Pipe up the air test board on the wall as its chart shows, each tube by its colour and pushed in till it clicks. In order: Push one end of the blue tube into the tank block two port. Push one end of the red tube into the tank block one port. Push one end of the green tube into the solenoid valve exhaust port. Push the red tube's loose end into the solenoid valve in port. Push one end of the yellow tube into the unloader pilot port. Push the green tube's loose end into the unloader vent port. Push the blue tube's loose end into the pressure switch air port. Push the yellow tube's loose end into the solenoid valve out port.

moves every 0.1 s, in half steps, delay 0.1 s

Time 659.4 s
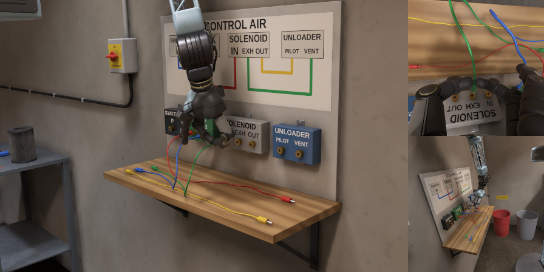C513 R505577562513593533433483573003t500482658i530595676m500508660r470596676e463402565

R517508511502496505500e521506480
Rt500506497m500492496
Rt500504497m500495497
R500500500t500503498i500503499m500496498r500502499
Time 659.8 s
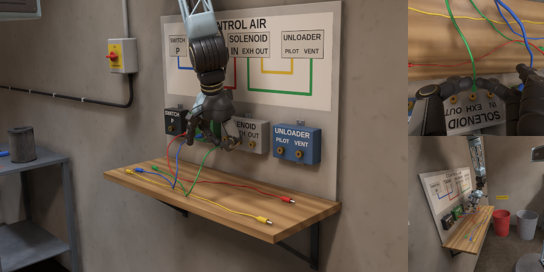C513 R508579564509593535432480571003t500482658i530595676m500508660r470595676e469404560

Ri500505498r500505498
R506500502499502502500i500506497r500506497
R509500506499506502500
R510500508501506503500
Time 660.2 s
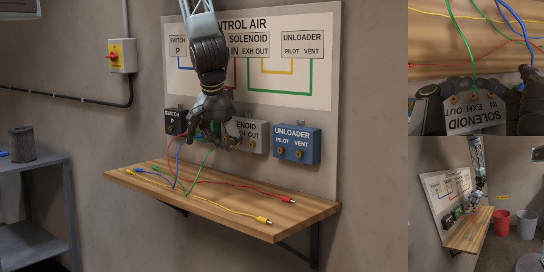C513 R509579564509593534433480571003t500482658i530599674m500508660r470599675e469404560

R509500510501506503500i500502499r500502499
R512500509
R512500509
R512500509
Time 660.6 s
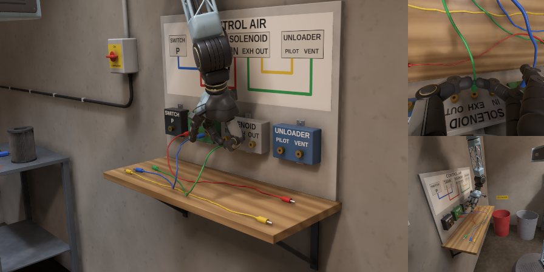C513 R511579566509593534436479574003t500482658i530602673m500508660r470602673e470404559

R512498509
R511498511
R513500511
R518500515t500505498i500499500m500494498r500499500
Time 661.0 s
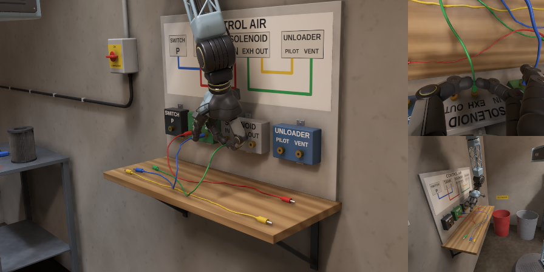C513 R513579568508594534436479574003t500482658i530602673m500508660r470602673e470404559

R524500522500500500500t500506497i500497502m500493497r500497501
R524498522i500495502r500496502
R527498524i500495503m500491496r500495502
R524498520t500507497m500490495r500496502
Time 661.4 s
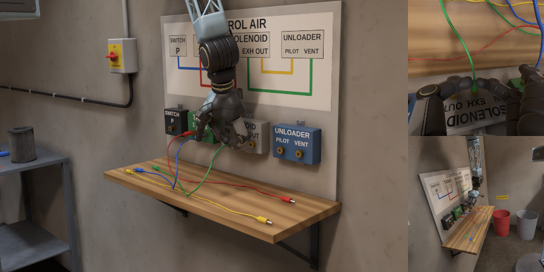C513 R515579570508594534436479574003t500482658i530598674m500509660r470599674e471405558

R526496521t500507496i500497501
Ri500498501r500498501
hold
hold
R513498510
